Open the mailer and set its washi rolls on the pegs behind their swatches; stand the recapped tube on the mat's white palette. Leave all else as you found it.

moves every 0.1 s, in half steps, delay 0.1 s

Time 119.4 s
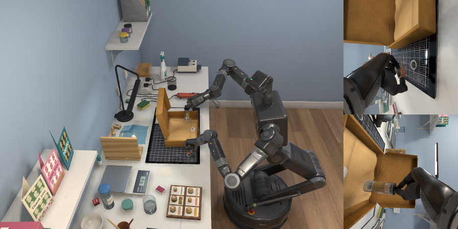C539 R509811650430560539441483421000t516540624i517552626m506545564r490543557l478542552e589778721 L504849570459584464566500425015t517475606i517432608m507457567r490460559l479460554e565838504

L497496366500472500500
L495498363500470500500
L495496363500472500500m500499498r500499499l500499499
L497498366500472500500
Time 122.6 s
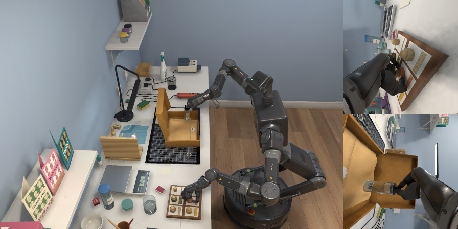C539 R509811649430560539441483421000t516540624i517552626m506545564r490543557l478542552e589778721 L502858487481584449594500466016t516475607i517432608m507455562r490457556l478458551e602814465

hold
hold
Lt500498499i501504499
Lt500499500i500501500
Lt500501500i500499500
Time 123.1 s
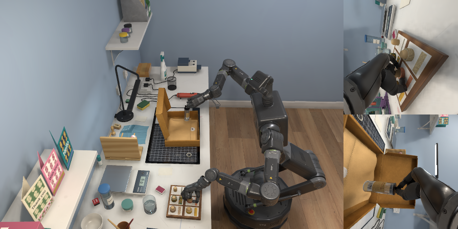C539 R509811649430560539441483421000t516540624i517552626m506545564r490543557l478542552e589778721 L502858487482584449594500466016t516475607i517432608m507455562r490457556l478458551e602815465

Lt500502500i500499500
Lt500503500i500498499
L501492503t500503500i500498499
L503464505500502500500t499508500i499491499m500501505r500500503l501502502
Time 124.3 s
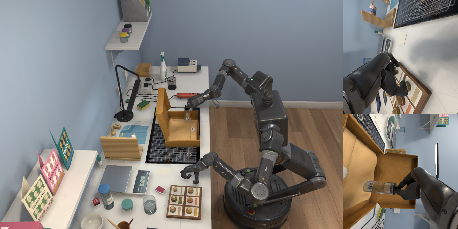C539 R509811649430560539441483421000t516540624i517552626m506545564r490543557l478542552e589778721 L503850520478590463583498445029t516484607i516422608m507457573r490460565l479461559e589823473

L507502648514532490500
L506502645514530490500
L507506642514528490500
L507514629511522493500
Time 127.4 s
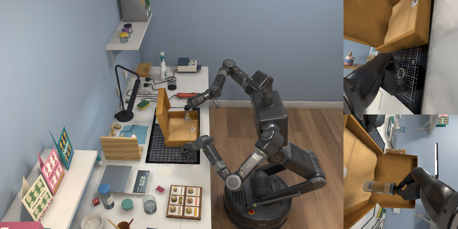C539 R509811650430560539441483421000t516540624i517552626m506545564r490543557l478542552e589778721 L505863579479597484561500421016t517476606i517432607m507456572r490460564l479461558e567841505

L501446496t500496499i501506499m500500497r500500497e480474497
L494426479499496502500t499498499i500504499m500500497r500500497l500500498
L486428455500488500500i500503499m500500497r500499498l500500498
L473452417500478500500l500499499
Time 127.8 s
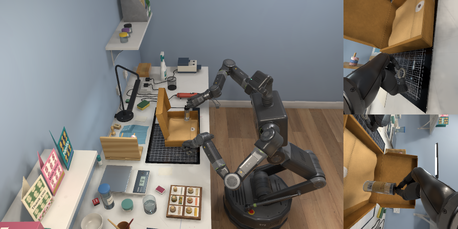C539 R509811650430560539441483421000t516540624i517552626m506545564r490543557l478542552e589778721 L505855578479596484562500421016t517476607i517433608m507456568r491460560l479460555e565837504

L465478391500472500500t500499499
L460496375500468500500r499499500
L459496372500466500500
L459496372500466500500
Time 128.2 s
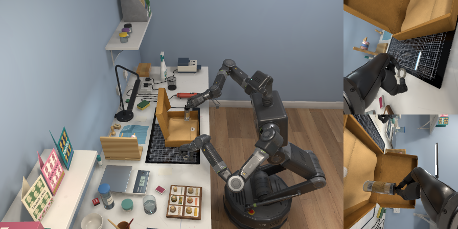C539 R509811650430560539441483421000t516540624i517552626m506545564r490543557l478542552e589778721 L498849559483597480575500433016t517475607i517432608m507456566r490459559l479459554e568833495

L459496372500466500500
L458496374499466502500
L461496377499468502500t500498499m500500501
L463500384499474502500
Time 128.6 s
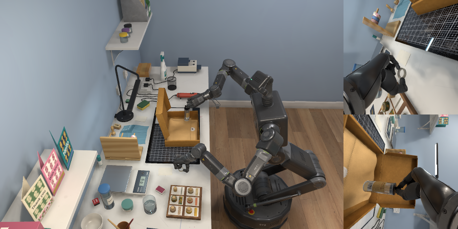C539 R509811649430560539441483421000t516540624i517552626m506545564r490543557l478542552e589778721 L490848534488597478588500452016t517476607i517432608m507456566r490459559l479459554e573829487

L468504396500482500500i501504498m500499500r500499499
L471508410500488500500t500497499i501505498m500499498r500499498l500500499
L478510429i501506498l500499498
L487506458t500496498m500500498r500499498
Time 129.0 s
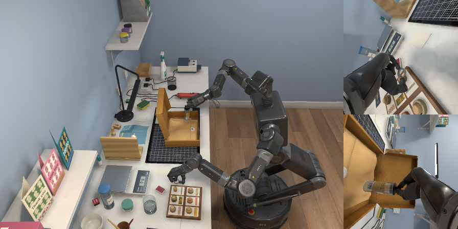C539 R509811649430560539441483421000t516540624i517552626m506545564r490543557l478542552e589778721 L483849512491597476594500465016t517475607i517433607m507455566r490458559l479459553e576827483

Lt500495498i501507498m500500498r500499498
Ll500500499
hold
hold
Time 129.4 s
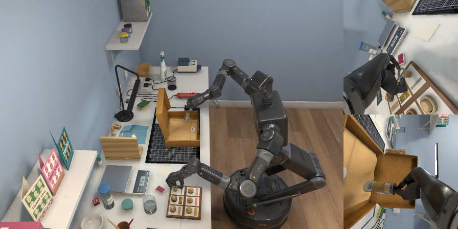C539 R509811649430560539441483421000t516540624i517552626m506545564r490543557l478542552e589778721 L481850507491597476594500466016t517475607i517433608m507455563r490457556l478458552e577826482

hold
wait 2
L503496503
hold
hold
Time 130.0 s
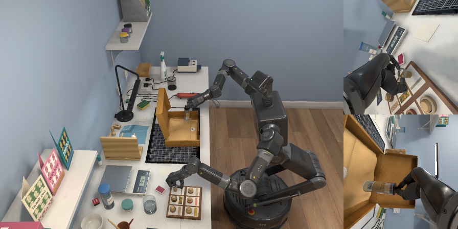C539 R509811649430560539441483421000t516540624i517552626m506545564r490543557l478542552e589778721 L482850507491597476594500466016t517475607i517433608m507455563r490457556l478458551e577826482

hold
L502508501
L504518501
L504526501502500501500
L502526501
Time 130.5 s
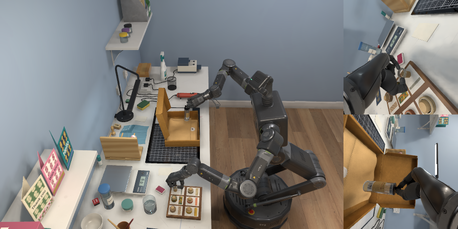C539 R509811649430560539441483421000t516540624i517552626m506545564r490543557l478542552e589778721 L482852507491597476594500466016t517475607i517433608m507455563r490457556l478458551e578827482

L503526499
L502526501t499497498i501505498
L501518503
hold
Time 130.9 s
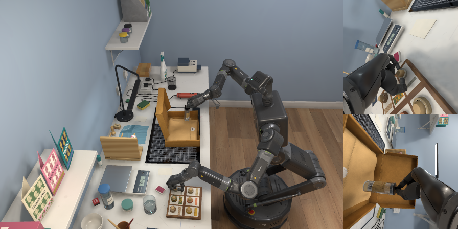C539 R509811649430560539441483421000t516540624i517552626m506545564r490543557l478542552e589778721 L482858507491597477594501466016t517475607i517433608m507455563r490457556l478458551e579829482

Lt500498498i501504498
Li501505498
Lt500497499i501506498
R500498519 Lt500498499i500503499
R497496552498500499500 Lt499500500i500500501
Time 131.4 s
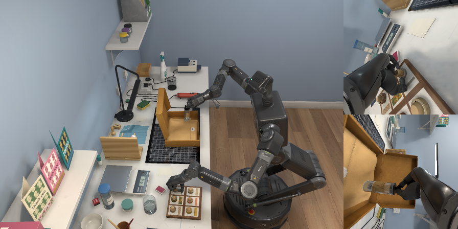C539 R509811649430560539441483421000t516540624i517552626m506545564r490543557l478542552e589778721 L482859507491597477594501466016t517475607i517433608m507455563r490457556l478458551e579829482

R494496593499498497500 Lt500501500i500499500
R490494623499496496500e595520549 Lt500502500i500498500
R489496640499496496500e601522545 Lt500503500i500497500
R487494644499496497500e594520534 Lt500504500i500497500e497498501
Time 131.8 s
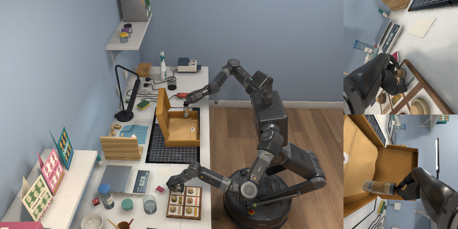C539 R507811664431561538442484421000t516540624i517552626m506545564r490543557l478542552e602781728 L482859507491597477594501466018t516476607i517432608m507455563r490457556l478458551e579829482

R490504636499496497500t502509497i501494498 L503482499t499508501i499492500m500501504r500501502l501502502
R490516623499498497500t502508497 L503452499t499506501m500501507r500502506l501503503
R492538592499498497500t502510496i501493497 L509422497t499504500m500502507r500501505l501502505
R497560554t501507498i500494498 L526410492m500500506r500501503
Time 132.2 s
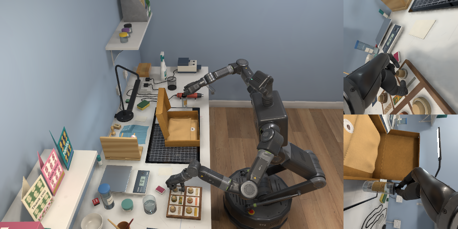C539 R505812691431563536443484419000t516541624i517552626m506545564r490543557l478542552e618786733 L482855507491597477594501466028t516483608i516424608m507456567r490459558l479460553e579828482

R500572519 L547410484i500499500m500500504r500500502l500500503
R503570503 L565412476t501500500r500500502
R503552499 L570422475m500500502r500500502l500500502e540456457
R503528499 L565432476r500500502
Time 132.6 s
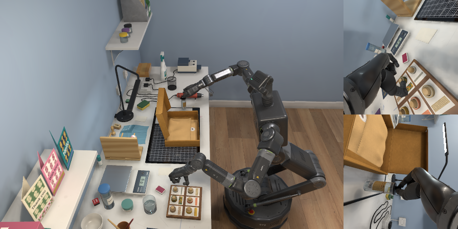C539 R504825698431563535444484419000t516541624i516553626m506545564r490543557l478542552e620789734 L489838505490597477594501466030t515484607i516422608m507457573r490459563l479461557e582821476

L547452484r500500502l500500502
hold
R503498499501500498500 L509494499r500501501
Lr500501501
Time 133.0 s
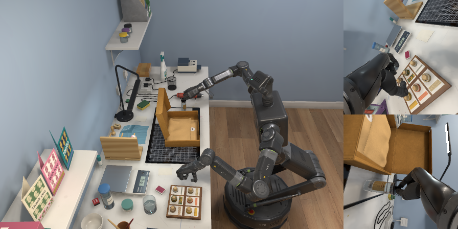C539 R504829698431563536443484419000t516541624i516553626m506545564r490543557l478542552e620790734 L499828502490597477594501466030t516484607i516422608m507457574r490459565l478461559e588815471

R502498501
hold
hold
hold
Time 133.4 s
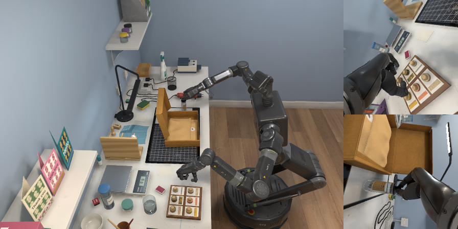C539 R504829698432564536443485419000t516541624i516553626m506545564r490543557l478542552e619790734 L499829502491597477594501466030t516484607i516422608m507457574r490460566l478461559e588815471

L501498498
R501498503
L501498498
hold
hold
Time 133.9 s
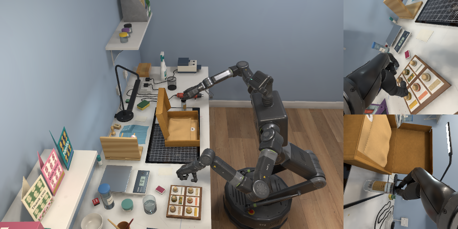C539 R504829698432564536443485419000t516541624i516553626m506545564r490543557l478542552e620790734 L499829501491597477594501466030t516484607i516422608m507457574r490460566l478461559e588815471

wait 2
R503502499
R503506499
R501510498
R500508500
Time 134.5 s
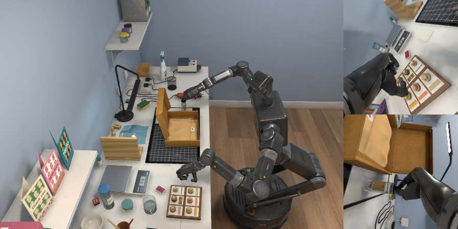C539 R504830698432564536443485419000t516541624i516553626m506545564r490543557l478542552e619790734 L499829501491597477594501466030t516484607i516422608m507457574r490460566l478461559e588815471

R502506501
R502504501
R503506499
R502498501t501506498i502492498
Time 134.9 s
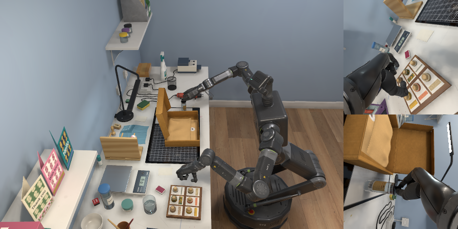C539 R504831698432564536443485419000t515541624i516553626m506545564r490543557l478542552e619791734 L499829501491597477594501466030t516484607i516422608m507457574r490460566l478461559e588815471

Rt501507498i501491497
Rr500500499
Rt501508497i501493498
Rt502509497i501495498
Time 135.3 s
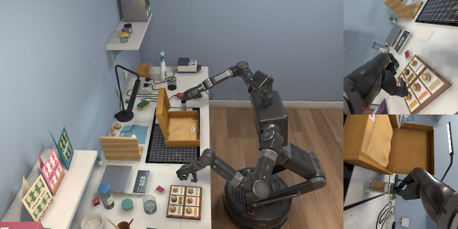C539 R504831698432564536443485419000t515540624i517551625m506545564r490543557l478542552e619791734 L499829501491597477594501466030t516484607i516422608m507457574r490460566l478461559e588815471

hold
Rt501506498i501495498
Rt500501500i500498500
Rt500498500i500499500
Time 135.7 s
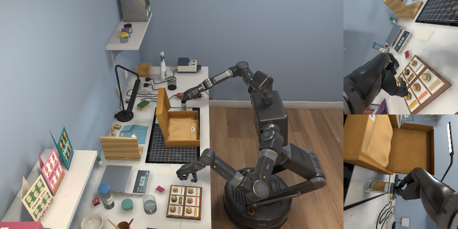C539 R504831698432564536443485419000t515541624i517553626m506545564r490543557l478542552e619791734 L499829501491597477594501466030t516484607i516422608m507457574r490460566l478461559e588815471

Rt500497500i500499500
Rt500497500i500501500
Rt500497500i500502500
R503492499t500494500i499508499m500499502r500499502l500499501
R510474495t501487500i498518499m500499505
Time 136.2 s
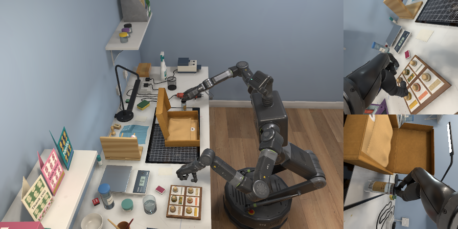C539 R504831698432564536443485419000t515537624i517552626m506545564r490543557l478542552e619791734 L499829501491597477594501466030t516484607i516422608m507457574r490460566l478461559e588815471

R520452490t500484500i498522499m500500506r500498506l501498503
R530432487t500486500i499516500r500500504l501499503
R533418484t500493500m500501503r500500503
R536400481m500500502r500500502l500500502
